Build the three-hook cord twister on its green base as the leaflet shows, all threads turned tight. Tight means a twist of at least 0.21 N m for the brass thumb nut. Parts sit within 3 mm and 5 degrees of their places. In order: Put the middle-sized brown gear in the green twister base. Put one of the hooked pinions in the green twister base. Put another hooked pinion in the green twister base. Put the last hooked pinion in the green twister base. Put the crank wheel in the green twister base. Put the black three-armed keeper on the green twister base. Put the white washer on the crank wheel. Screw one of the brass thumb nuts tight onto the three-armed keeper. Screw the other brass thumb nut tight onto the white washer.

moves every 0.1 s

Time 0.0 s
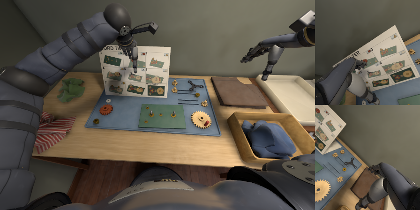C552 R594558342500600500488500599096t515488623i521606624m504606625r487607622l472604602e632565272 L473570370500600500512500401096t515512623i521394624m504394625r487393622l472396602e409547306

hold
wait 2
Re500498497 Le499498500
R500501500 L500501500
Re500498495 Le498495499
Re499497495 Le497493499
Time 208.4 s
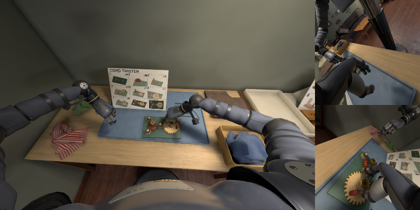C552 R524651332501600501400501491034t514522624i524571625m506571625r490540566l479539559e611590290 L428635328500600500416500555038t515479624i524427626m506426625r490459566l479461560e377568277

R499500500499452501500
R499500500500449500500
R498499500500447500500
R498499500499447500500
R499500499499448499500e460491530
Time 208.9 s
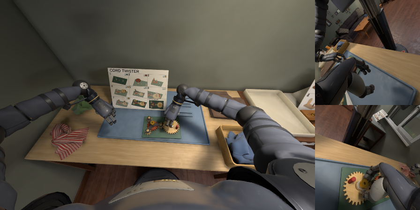C552 R523651332499600501451500413034t514522624i524571625m506571625r490540566l479539559e594590305 L428635328500600500416500555038t515479624i524427626m506426625r490459566l479461560e377568277

R500500499500448499500
R500501500500448499500
R500504500500449499500e466488519
R500505500500458499500e473483517
R500504500500469499500e482485512
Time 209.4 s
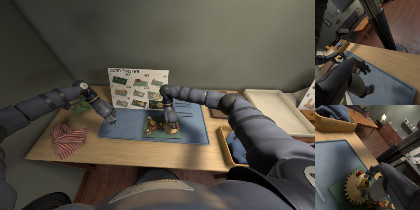C552 R523653332499600500536500407034t514522624i524571625m506571625r490540566l479539559e576584317 L429636328500600500416500555038t515479624i524427626m506426625r490459566l479461560e377568277

R500502500500484499500e489492507
R500501500500495499500
R501500500
hold
Rt501504500i500496500m500497500
Rt501511500i500489500m500489500
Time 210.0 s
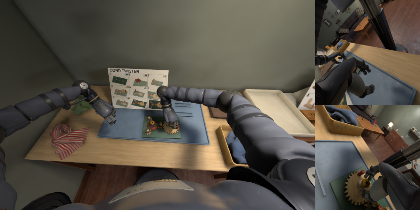C552 R523653332500600500545500411033t515523624i524570625m506570625r490540566l479539559e573582318 L428635328500600500416500555038t515479624i524427626m506426625r490459566l479461560e377568277

R500500500500501500500t501505500i499497500m500498500
Rt500501500i500499500m500499500
R500500500500501500500t500503499i499495499m500498499
R500500500500502500500t501512497i499490498m500493498r500501498l500500498
R500500500500503500500t501515496i499490497m500492497r500500497l501500497
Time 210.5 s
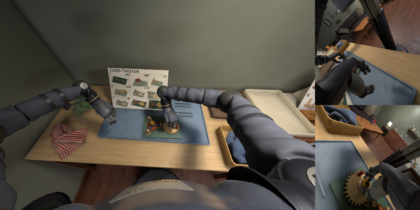C552 R523653332500600500543500410022t515529624i524565626m506565625r490540565l479539559e574582318 L428635328500600500416500555038t515479624i524427626m506426625r490459566l479461560e377568277

R500500500500505501500m500493498
R500500500500509500500r500500497l501501497
R499500500500519500500r500500497
R499500500500530500500l500500498
R500500500500542500500t503514496i498491498m500493498r500500497l500500498e526504489
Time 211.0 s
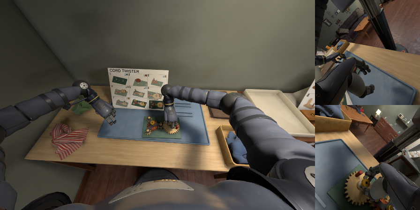C552 R523653332500600500514500401020t515530624i525565625m506564625r490540561l479540555e578584316 L428635328500600500416500555038t515479624i524427626m506426625r490459566l479461560e377568277

R500500500501552500500
R500500500501556501500t502515495m500493497r500501497l500501498
R500500500500557501500t502516495i498490497m499492497l500501498e545504474
R500500500500558500500t502518495i498489497
R500500500500557500500t502519494r499501499l500501499
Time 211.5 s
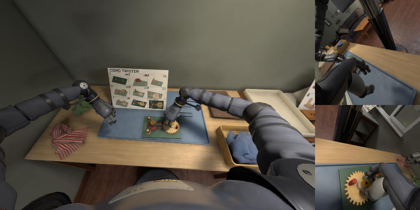C552 R523653332501600501421501439020t516529624i524564626m506563625r490541557l479541552e600585304 L428635328500600500416500555038t515479624i524427626m506426625r490459566l479461560e377568277

R500500500500551501500t502520494i498489497m500492497l500501499
R500500500500545501500t502520493e527493478
R500500500500543501500r500501499e521497479
R499500499500542501500e515513472
R499500499500541500500e507529467
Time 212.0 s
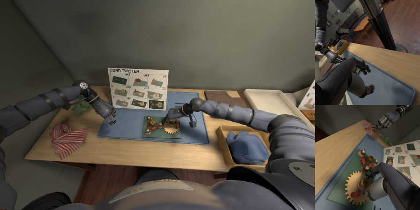C552 R524653332500600500402500522019t515529624i525563626m506563625r490542556l478542551e614586290 L428635328500600500416500555038t515479624i524427626m506426625r490459566l479461560e377568277

R500500499500542500500e498538464
R500500499500545499500
R500501499500548499500
R499501500500552499500
R500500500500554499500
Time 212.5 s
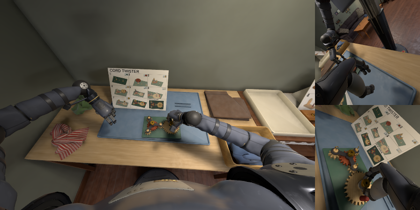C552 R524653332500600500455500589019t514529624i525564626m506564625r490542556l478542551e607606274 L428635328500600500416500555038t515479624i524427626m506426625r490459566l479461560e377568277

R500500499500546499500t505520493i497489496r500501500
R500500499500535499500
R500500499500523499500
R500500499500513499500
R500500499499506499500
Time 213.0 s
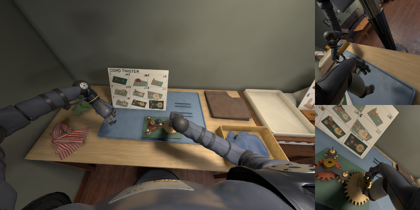C552 R524653332500600501511499599020t516530624i524564626m506564625r490543556l478542551e592619270 L429635328500600500416500555038t515479624i524427626m506426625r490459566l479461560e377568277

hold
R500500500
hold
Rt501515496i499491497m500494497
Rt500505499i500497499m500498499
R500500500500498499500t500499500i500501500m500501500
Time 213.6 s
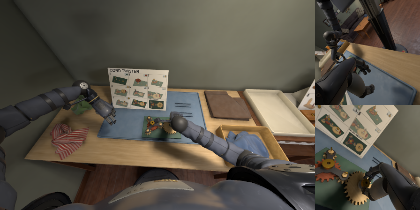C552 R524653332500600500513500599020t516529624i524565625m506564625r490543556l478542551e591620270 L428635328500600500416500555038t515479624i524427626m506426625r490459566l479461560e377568277

R500499499500495500500t500498500i499502500m500502500
R500497499500491500500t500497500i499503500m500504500
R500495500500481500500t500496500i500504500m500504500
R500494501500469500500t500496500i500505500m500505500r500499502l500498504
R500496501500459500500i500503500r500498506l500499503
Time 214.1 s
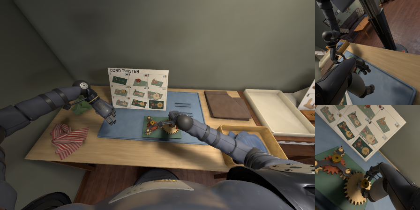C552 R524651332501600500483500598030t516524624i524570626m506569625r490543557l478541552e600614272 L429635328500600500416500555038t515479624i524427626m506426625r490459566l479461560e377568277

R500498500500452501500t499498500r500499504l501498506
R501499501499450501500l501499504
R501499501499451501500r500500502l500500503
R500499501500455501500l500500502e513464526
R500499502500458501500r500500502l500500502
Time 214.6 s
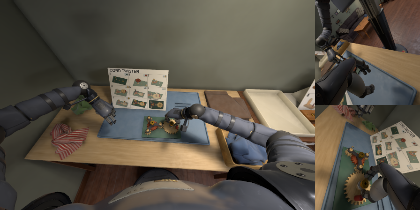C552 R523651332501600501412501547034t515523624i523571626m506571625r490541562l478540558e613594282 L428635328500600500416500555038t515479624i524427626m506426625r490459566l479461560e377568277

R501499502500458501500r500500502
R500500501499456501500r500500502
R499500500499454501500
R499499501499452501500r500499501
R499499501500449500500r500499501
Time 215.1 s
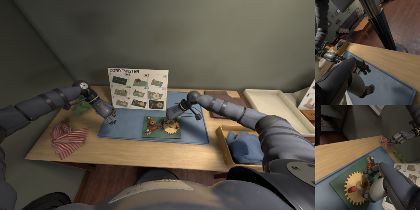C552 R523651332500600501406500465034t515523624i523571626m506571625r490541565l478539559e606590296 L428635328500600500416500555038t515479624i524427626m506426625r490459566l479461560e377568277

R499500500500448500500r500499501
R499500500499448499500
R499500500500448499500e460491530
R499500500500447499500
R500501500500447499500
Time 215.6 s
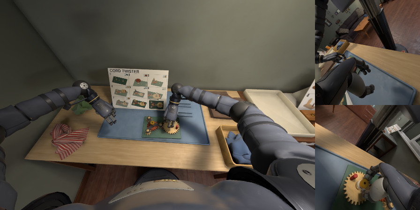C552 R523651332499600500479500402034t515523624i523571626m506571625r490540566l478539559e585588311 L428636328500600500416500555038t515479624i524427626m506426625r490459566l479461560e377568277

R500504500500450499500e467488519
R500505500500459499500e475484517
R501504500500469499500e482486512
R501502500500483499500e490491506
hold
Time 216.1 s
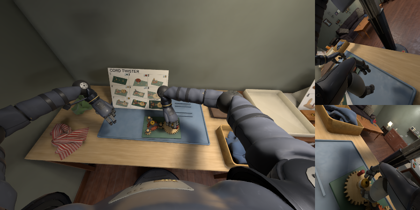C552 R523653332499600499545500411034t515523624i523571626m506571625r490540566l478539559e574582318 L429635328500600500416500555038t515479624i524427626m506426625r490459566l479461560e377568277

hold
hold
Rt500503500i500495499m500497500
R500500500500501500500t500511500i500489499m500489500
Rt500504500i500497500m500498500
R500500500500501500500t501510498i499496499m500497499r500501498l501500498
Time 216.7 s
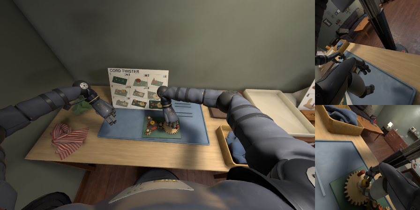C552 R523653332500600499544500410023t515528624i524566625m506565625r490540566l478539559e573582318 L428636328500600500416500555038t515479624i524427626m506426625r490459566l479461560e377568277

R500500500500502500500t502515495i499493498m500495497r500500497
R500500500500503500500t501513496i499493498m500495498l501500497
R500500500500505500500i499492498m500494498r500500497
R500500499500509500500t501511497i499491498r500500497l500500498
R500500499500519500500r500500497l500500498
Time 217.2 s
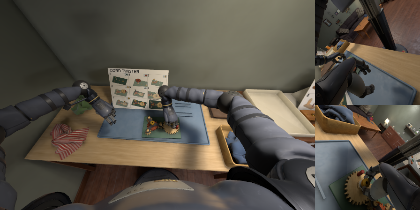C552 R523653332500600499536500407021t515530623i524566625m506565624r490540561l479539556e575582318 L428636328500600500416500555038t515479624i524427626m506426625r490459566l479461560e377568277

R500500500501530500500i499492498r500500497l500501498
R500500500501542500500
R500500500500552501500r500501497l500501498e536505484
R500500500500556501500
R500500500500557500500t502513497l500501498
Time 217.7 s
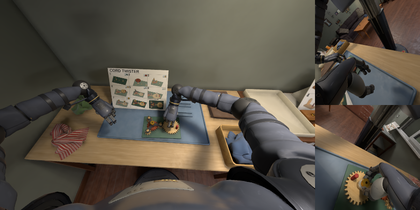C552 R523653333500600500455500411020t515530624i524565625m506564624r490541557l479541553e590585310 L428635328500600500416500555038t515479624i524427626m506426625r490459566l479461560e377568277

R500500500500558500500t502514496i498492498r499501499e544501471
R500500500500557501500t502516495i498491497m500495498l500501499
R500500499501551501500t502518494i498490497m500494498r499501499
R500500500501546501500r500502499
R499500500500543501500t503518494m500493498
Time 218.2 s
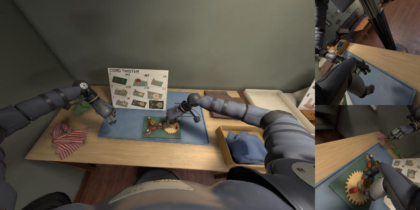C552 R524653332501600501400501491020t514530624i524565625m506564624r490542556l478542551e610585295 L428635328500600500416500555038t515479624i524427626m506426625r490459566l479461560e377568277

R499500499500541501500e513512475
R499500499500541500500e506529467
R499500499500543500500e498539464
R499501500500545500500
R499501500500547500500e483538474
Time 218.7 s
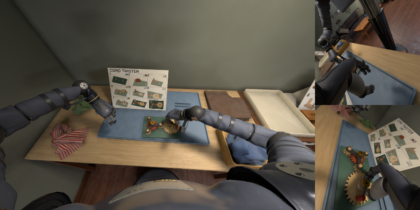C552 R523653332500600500424500566020t514530624i524564625m506564625r490543556l478542551e613598279 L428635328500600500416500555038t515479624i524427626m506426625r490459566l479461560e377568277

R499501500500552499500
R500501500500554499500t505519494
R500500500500546499500
R500500500500535499500
R500500499500523499500
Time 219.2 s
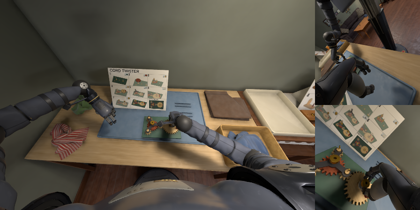C552 R524653332500600501500499600020t515529624i524564625m506564625r490543556l478542551e595618269 L429635328500600500416500555038t515479624i524427626m506426625r490459566l479461560e377568277

R500500499499514499500
hold
hold
Rt502514496i499492498m500495498
R500500500500499500500t501505499i500497499m500498499
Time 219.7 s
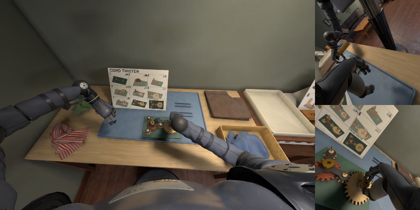C552 R524653332500600500512500599020t515530624i524565625m506564625r490543556l478542551e591620269 L428635328500600500416500555038t515479624i524427626m506426625r490459566l479461560e377568277

R500499500500495500500t500499500i500501500m500501500
R500498500500490500500t500498500i500502500m500502500
R500495500500481500500t500497500i499503500m500503500e521485507
R500494500500470500500t500496500i500504500m500504500e532476510
R500496500500459500500t500495500m500505500r500498504l501498502e538467511
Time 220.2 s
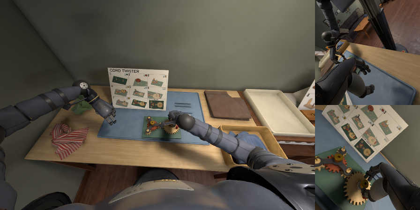C552 R523651332501600500475500597029t515525624i524569625m506568625r490543556l478542551e600614272 L429635328500600500416500555038t515479624i524427626m506426625r490459566l479461560e377568277

R501499500499451500500t500497500r500499503l500499503
R501500500499450500500i500501500r500498507l501498506
R500500501499451501500r500500504
R500499501500454501500r500500504l500500503e514462528
R500499501500458501500r500500502l500500502e507460533
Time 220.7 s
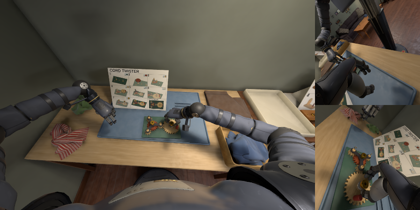C552 R523651332502600501408501539034t515523624i524571625m506572625r490541563l478540557e614593283 L428635328500600500416500555038t515479624i524427626m506426625r490459566l479461560e377568277

R501500501499459501500r500500502l500500502e498468532
R501500502499458501500
R500500501499457501500r500499501
R499500500499453501500r500499501
R499499500500449500500e468501529
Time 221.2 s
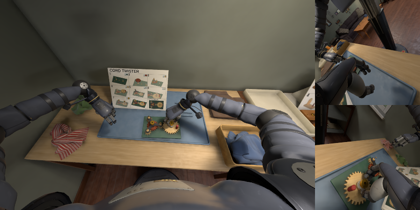C552 R523651333500600501410500457034t515523624i524571625m506572625r490540565l479539559e607586298 L428635328500600500416500555038t515479624i524427626m506426625r490459566l479461560e377568277

R498500500500447500500r500500501
R499500500499447499500
R499500499499447499500
R500500500500447499500e460493524
R500502500500447499500
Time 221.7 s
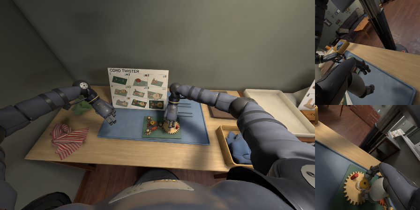C552 R523651333498600500488500401034t515523624i524571625m506572625r490541566l479540559e586585312 L428635328500600500416500555038t515479624i524427626m506426625r490459566l479461560e377568277

R500504500500448499500
R500505499500456499500
R500504500500467499500e480491510
R500503500501481499500e489490507
R500501500501493499500
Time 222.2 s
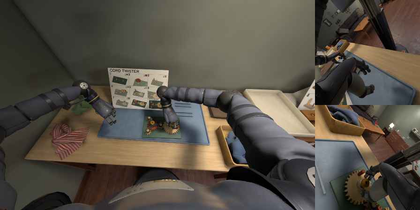C552 R523653332499600500548500412034t515523624i524571625m506572625r490541566l479540559e573581318 L429635328500600500416500555038t515479624i524427626m506426625r490459566l479461560e377568277

hold
hold
Rt500501500i500498500m500498500
R500500500500501500500t500510500i500489500m500490500
Rt500502500i500499500m500499500
R501500500500501500500t500509498i499496499m500497499r500500498l500500499
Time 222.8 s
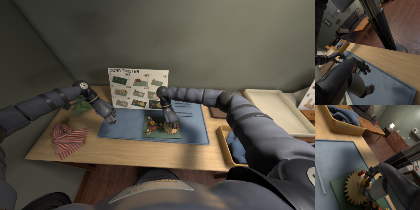C552 R523653332499600500547500412024t515528624i524566626m506566625r490541566l479540559e573581318 L428635328500600500416500555038t515479624i524427626m506426625r490459566l479461560e377568277

R500500500500502500500t501514496i498494498m500496498r500500497l500500497
R500500500500503500500t502520494i498489497m500490497l501500497
R500500500500505500500r500500497
R500500499500509500500i499489497r500500497l501501498
R500500499500519500500l500500498
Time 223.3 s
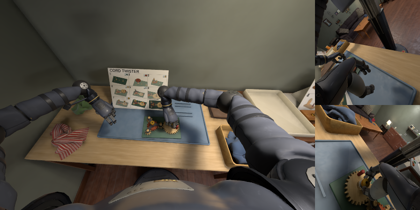C552 R523653332500600500539500408020t515530623i524566625m506565624r490540562l479540556e574582318 L428635328500600500416500555038t515479624i524427626m506426625r490459566l479461560e377568277

R500500500500529500500t502518494r500500497l500500498
R500500500500539500500l500500498
R500500499500547500500r500501497l500501498e532504486
R500500499500550501500
R500500499500551501500
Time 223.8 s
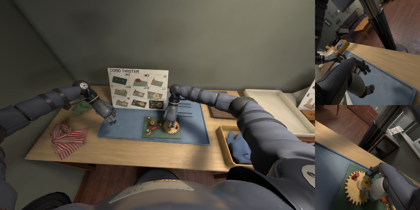C552 R523653332500600500464500407020t515530624i524565625m506565624r490541558l479541553e588585311 L428635328500600500416500555038t515479624i524427626m506426625r490459566l479461560e377568277

R500500499500551500500r499501498l500501498
R500500499500551500500e539499474
R500500499500551500500
R500500500501550501500
R499500500501546501500
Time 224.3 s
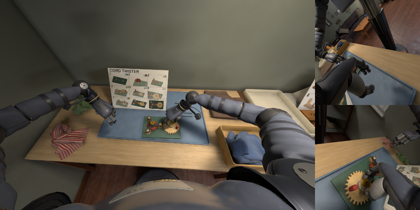C552 R524653332501600501403501477020t515530624i524565625m506565624r490542556l478542551e608585297 L428635328500600500416500555038t515479624i524427626m506426625r490459566l479461560e377568277

R499500499500542500500
R499500499500541500500e513513475
R498500499500542501500e506531466
R499500499500543500500t504519494r500501500e497541463
R500500500500546500500
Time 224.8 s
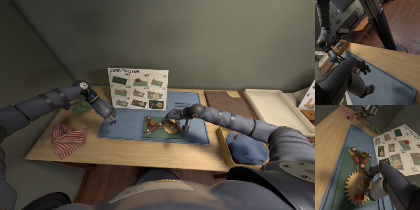C552 R523653332500600500416500554020t513530623i524564625m506565624r490542556l478542551e613595281 L428635328500600500416500555038t515479624i524427626m506426625r490459566l479461560e377568277

R500501500501549499500
R499501500501550499500
R500500500500550499500
R500500500500543499500t506519494
R500500500500534499500
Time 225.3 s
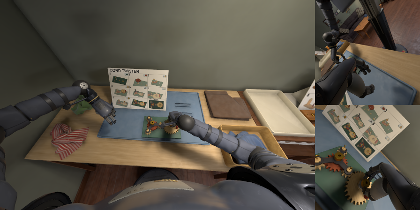C552 R524653332500600500489500599020t514530624i524565625m506565624r490543556l478542551e599615271 L428635328500600500416500555038t515479624i524427626m506426625r490459566l479461560e377568277

R500500500500522499500
R500500500500513499500
hold
R500500500499502499500
hold
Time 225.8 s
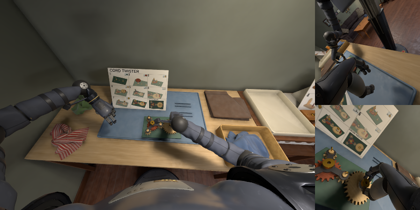C552 R524653332500600500513500599020t516530624i524565625m506564624r490543556l478542551e592620270 L428635328500600500416500555038t515479624i524427626m506426625r490459566l479461560e377568277

hold
Rt502514496i498493498m500495498
R500500500500499500500t501505499i499497500m500498500
R500499500500495500500t500499500i500501500m500501500
R500498500500490500500t500498500i500502500m500502500
R500496500500480500500t500497500i500503500m500503500
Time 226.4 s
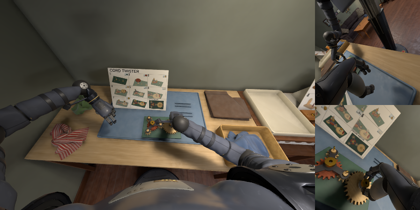C552 R524653332500600500505500600024t516528624i524567625m506566625r490543556l478542551e594618270 L428635328500600500416500555038t515479624i524427626m506426625r490459566l479461560e377568277

R500494500500470500500t500497500i500504500m500504500
R500495500500459500500t500497500
R500498500500451500500t500497500r500498502l500499501
R501500501500451501500m500501500r500499504l501498505
R501500501499453501500t499498500m500501500l500499504
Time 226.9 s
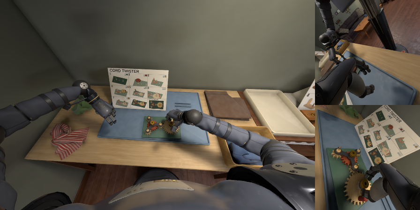C552 R523651332501600501433501575032t516524624i524571625m506570625r490541558l478540552e611602277 L428635328500600500416500555038t515479624i524427626m506426625r490459566l479461560e377568277

R500499501499455501500r500499506l500499503e514460529
R500499501500458501500l500500502e507458535
R501500502500460501500r500499505e499466533
R502500502499459501500r500500502l501500502
R500499501499457501500r500500502
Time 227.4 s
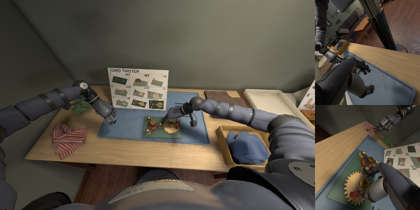C552 R524651332501600501400501503033t515523624i524571625m506571625r490540565l478540557e612585292 L428635328500600500416500555038t515479624i524427626m506426625r490459566l479461560e377568277

R499499500499453500500l500500502
R499499500500449500500l500500502e468501529
R499499501500448500500
R499500501499447500500
R499500500499447499500l501499501
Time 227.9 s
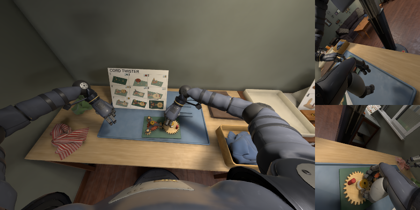C552 R523651333499600501440500420033t515523624i524571625m506571625r490540566l478540559e595586307 L428635328500600500416500555038t515479624i524427626m506426625r490459566l479461560e377568277

R499500499500447499500e459494525
R500501499500447499500
R501504500500448499500
R500505500500455499500
R500505500501465499500e478492510
